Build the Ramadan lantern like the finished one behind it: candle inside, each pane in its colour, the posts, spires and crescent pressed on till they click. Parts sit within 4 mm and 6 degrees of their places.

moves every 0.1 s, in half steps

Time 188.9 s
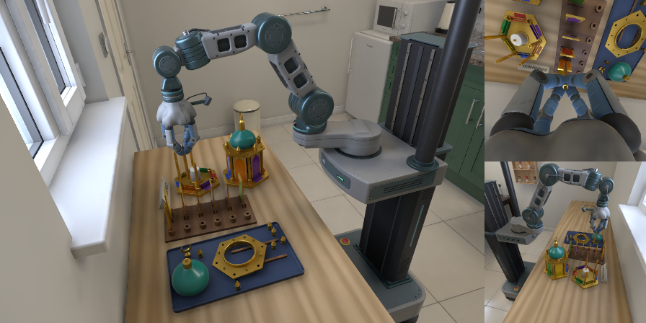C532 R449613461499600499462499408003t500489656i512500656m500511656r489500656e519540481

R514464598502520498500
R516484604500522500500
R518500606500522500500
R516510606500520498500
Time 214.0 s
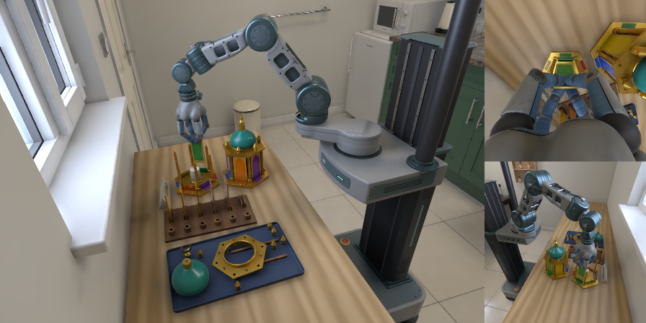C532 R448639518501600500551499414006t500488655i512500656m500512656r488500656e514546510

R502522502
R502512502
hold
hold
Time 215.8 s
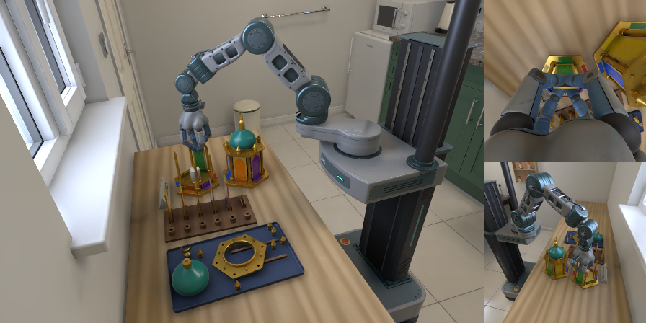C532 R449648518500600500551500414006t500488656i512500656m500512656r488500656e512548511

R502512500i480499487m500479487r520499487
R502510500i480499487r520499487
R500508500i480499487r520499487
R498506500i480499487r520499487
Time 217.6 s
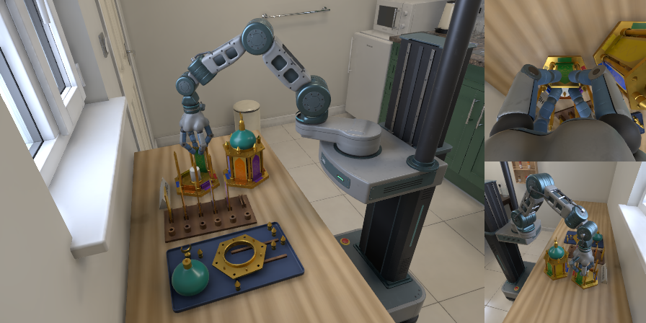C532 R449649518500600500551500414030t500475657i524500657m500524657r476500657e511548511

R498498500t500497501i504500501r496500501
R498478500
R500452500
R504436494500502500500t500501500
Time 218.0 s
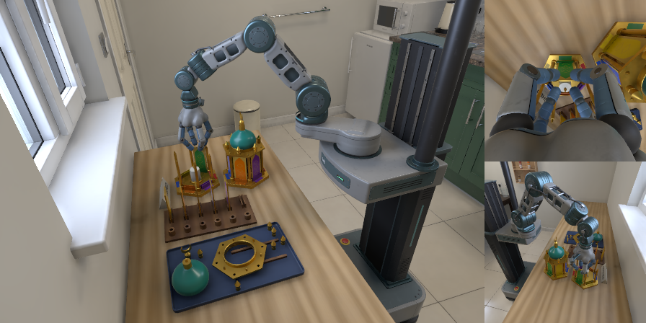C532 R449643518500600500551500414032t500474657i526500657m500525657r474500657e513547511

R510436484500506500500
R519452462500518498500
R531474441500528498500
R533492433500534500500
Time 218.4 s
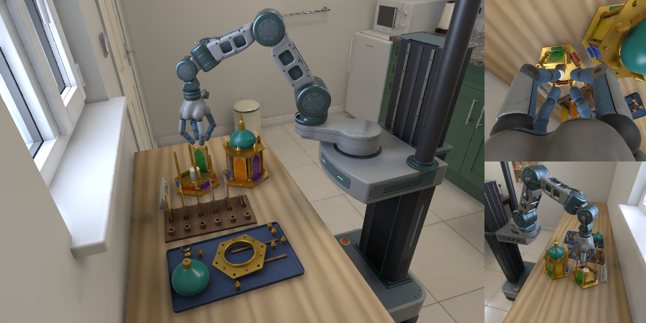C532 R454634509500600500537500407032t500475657i526500657m500525657r474500658e519541506

R533500437500536500500
R531502443500538498500
R529502445500538498500
R527502447500536500500
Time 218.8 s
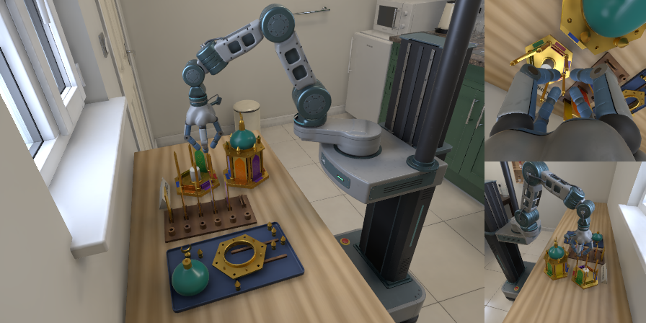C532 R461635497500600501510501400032t500475657i526500657m500525657r474500658e525538500

R527502449498536500500
R527502449498538500500
R527502447500538498500
R527500445500536500500
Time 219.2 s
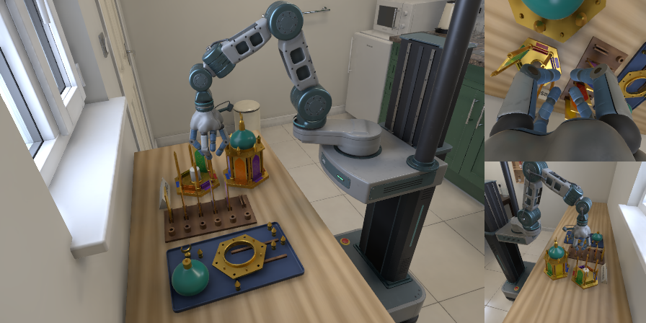C532 R467635486500600500482500402032t500475657i526500657m500525657r474500658e529535494

R527502445500536500500
R531504443500538500500
R533504437498538498500
R533512433498532498500
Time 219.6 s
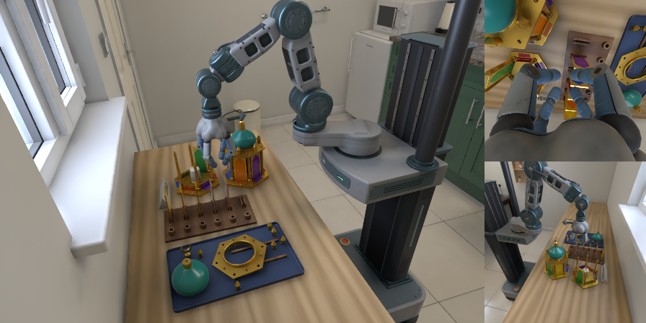C532 R473636473500600500456500410032t500475657i526500657m500525657r474500658e533534488

R533524435500526500500
R525530452500518500500
R512530476
R504524496
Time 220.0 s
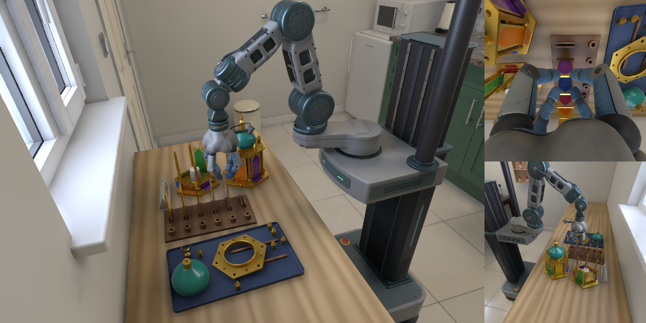C532 R478642464500600500447500415032t500475657i526500657m500525657r474500657e533534483

R500514500
R500506500
hold
hold
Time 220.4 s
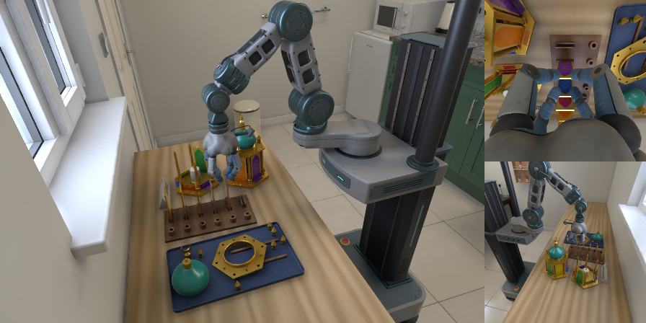C532 R478643464500600500447500415032t500475657i526500657m500525657r474500657e532534482

hold
hold
R500514500
R502528502
R502534502
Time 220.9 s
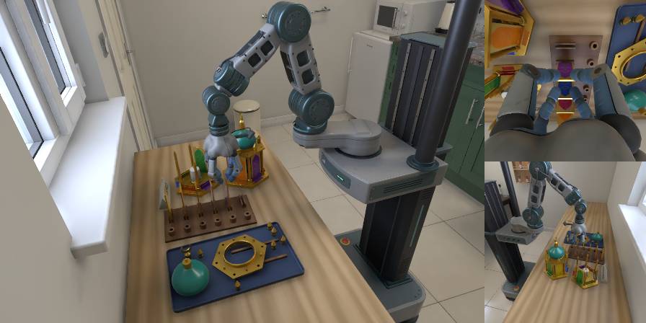C532 R478645464500600500447500415032t500475657i526500657m500525657r474500657e530535482

R500528500
R500516500
hold
hold
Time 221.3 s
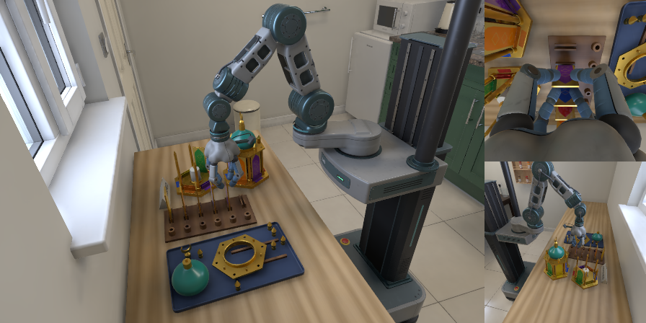C532 R478650464500600500447500415032t500475657i526500657m500525657r474500657e528536481

R500500500t500505500i494500500m500494500r506500500
Rt500511500i488500500m500488500r512500500
Rt500511500i488500500r512500500
Rt500504499i494500498m500494498r506500498
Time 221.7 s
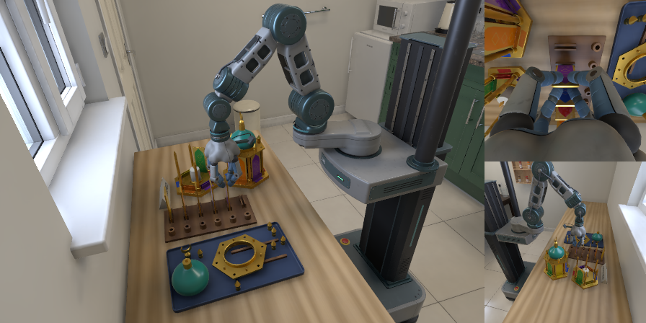C532 R478650464500600500447500415014t500484657i517500658m500517658r483500658e528536481

Rt500503500i496500500m500496500r504500500
Rt500505498i492500496m500492496r508500496
Rt500511495i484500492m500484492r517500492
Rt500515492i477500486m500477486r523500486
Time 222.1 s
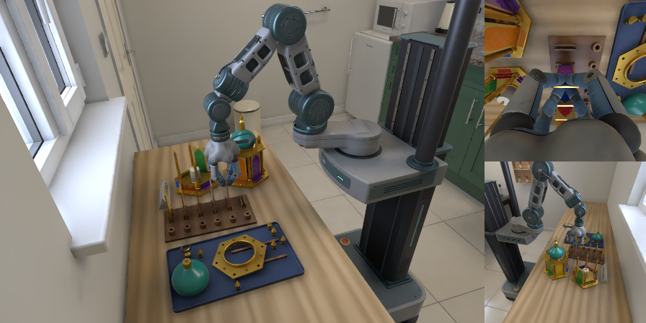C532 R478650464500600500447500415007t500487656i513500656m500513656r487500657e528536481

Rt500514492
Rm500480487
Rr520500487
Ri480500487
hold
R500498500
R500488500
R500476500
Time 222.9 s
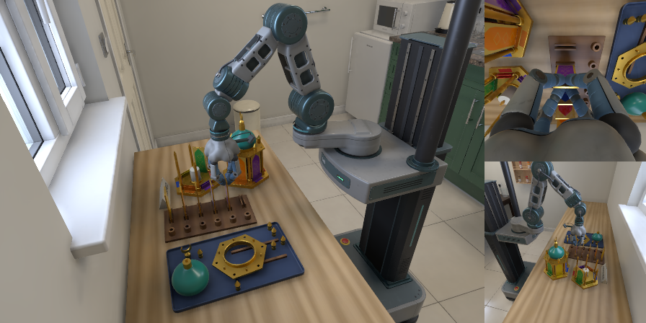C532 R478649464500600500447500415005t500488656i512500656m500512656r488500656e529535481

R500464500
R500460502
R492458512500508500500
R484460522500518500500
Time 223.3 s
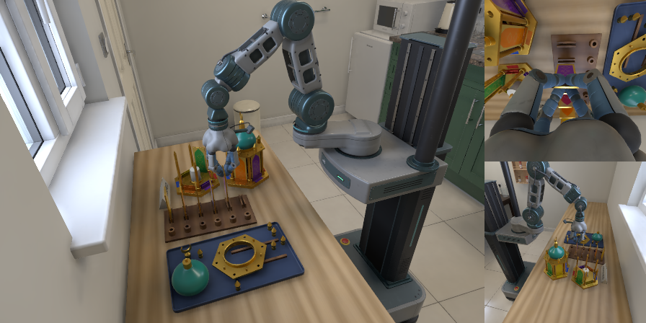C532 R477640466500600500444500417005t500488656i512500656m500512656r488500656e533534483

R477472530500528500500
R475486534500534498500
R475494534500536498500
R477496532500536500500
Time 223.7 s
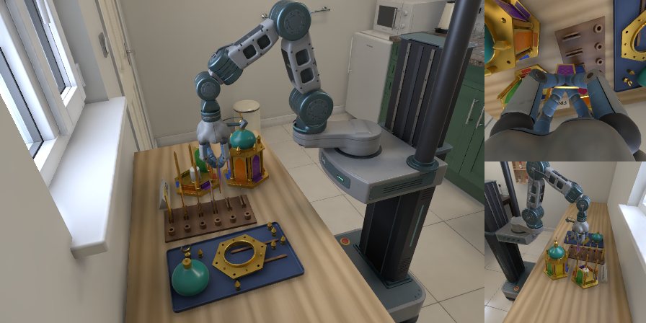C532 R472637473501600500425500434005t500488656i512500656m500512656r488500656e532534485

R479496530500538502500
R479496528500538500500
R479498528502536500500
R479498528502536500500
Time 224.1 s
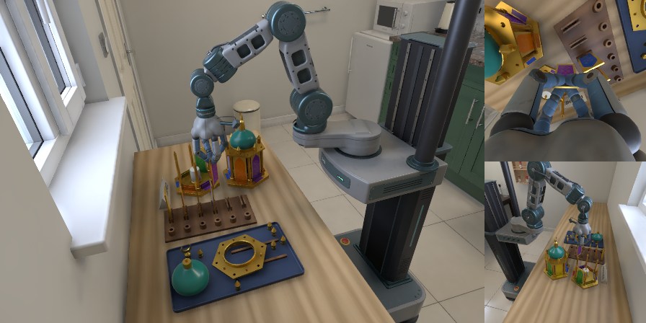C532 R467636479500600500410500457005t500488656i512500656m500512656r488500656e529535486

R479496528500536500500
R477498530500536500500
R475500532500536502500
R475504534500536502500
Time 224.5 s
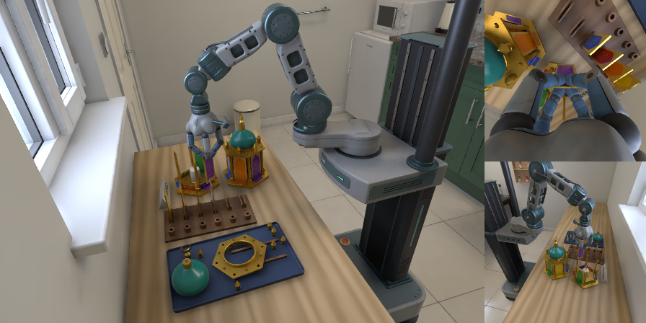C532 R462636485500600500402500482005t500488656i512500656m500512656r488500656e526536488

R471510537500532500500
R469518539500528500500
R475522532500516500500
R486522520
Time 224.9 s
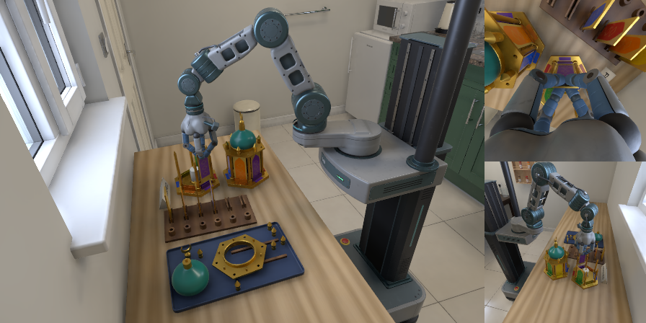C532 R457640492500600500400500499005t500488656i512500656m500512656r488500656e520539491

R492518510
R496512504
hold
R500500500
hold
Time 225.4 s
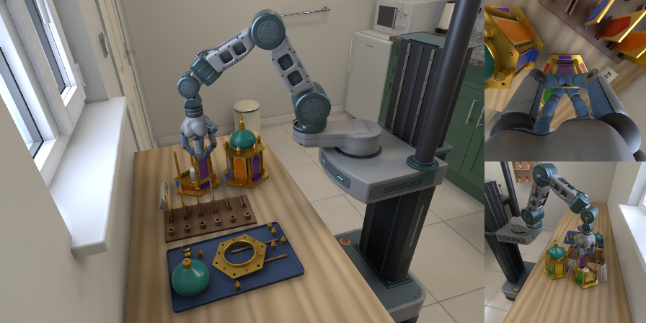C532 R456642493500600500400500499005t500488656i512500656m500512656r488500656e518540491

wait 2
R502502500
R502504502
R502506502
R502510502
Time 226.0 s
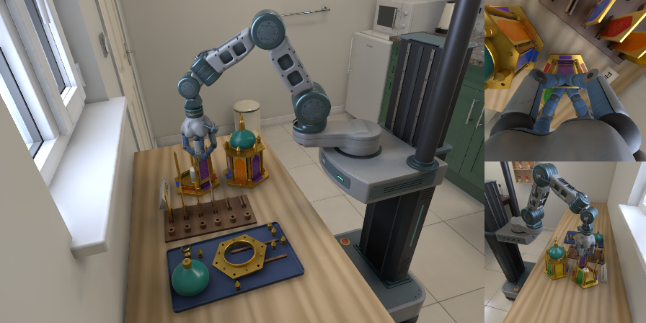C532 R456643494500600500400500499005t500488656i512500656m500512656r488500656e517540491

R500512500
R500512500
R500510500
R500510500
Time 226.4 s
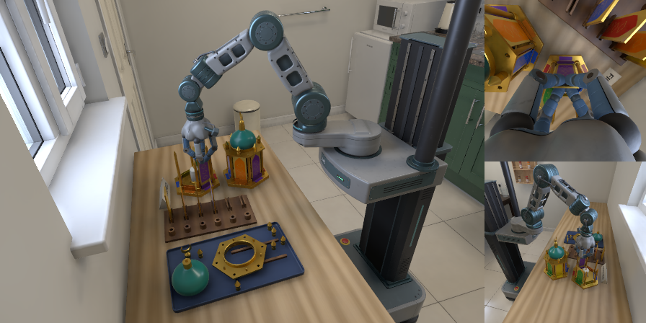C532 R456646494500600500400500499005t500488656i512500656m500512656r488500656e516541491

R500510500
R500512500
R500512500
R500512500
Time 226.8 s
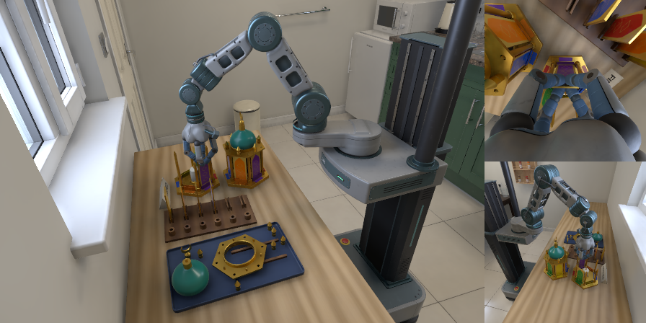C532 R456648494500600500400500499005t500488656i512500656m500512656r488500656e515542492

R500510500
R500508500
R500506500
R500500500
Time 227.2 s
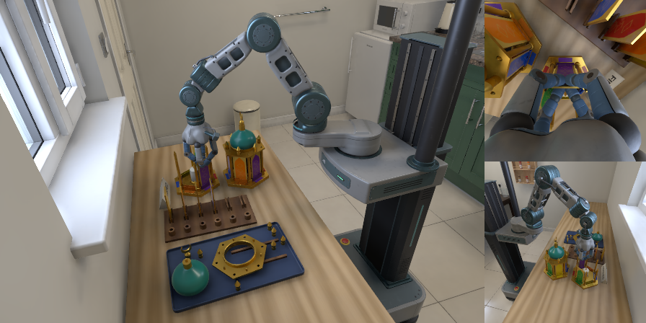C532 R456649494500600500400500498005t500488656i512500656m500512656r488500656e514542491

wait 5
Rt500510494i483500490m501483490r517500490
Rt500504497i493500496m500493496r507500496
Rt500499500i501500500m500501500r499500500
Rt500497500i503500500m500503500r497500500
Rt500496500i504500500m500504500r496500500
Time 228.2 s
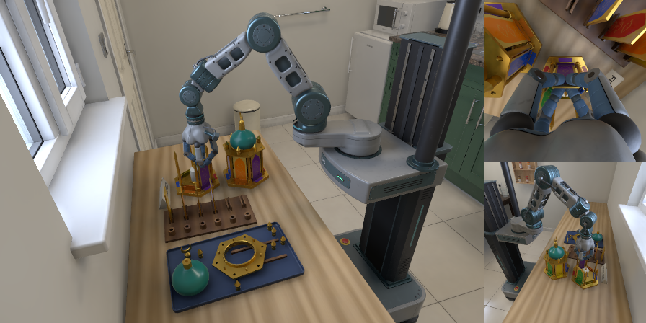C532 R456649494500600500400500499009t500486656i514500656m500514656r486500656e514542491

Rt500489500i511500500m500511500r489500500
Rt500488501i512500501m500513501r487500501
Rt500492501i509500501m500509501r491500501
R500498500i504500501m500504501r496500501
